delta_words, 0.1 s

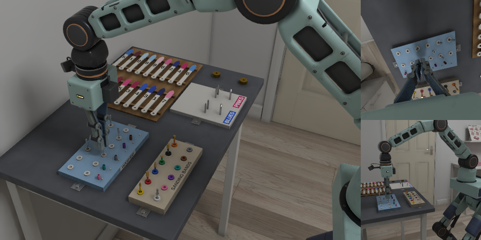R -169 626 723, 0 100 0, 42 0 91, 3. Base. Camera 686, 1 61 79, 100 -2 0

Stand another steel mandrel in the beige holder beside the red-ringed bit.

R up 5 close 3
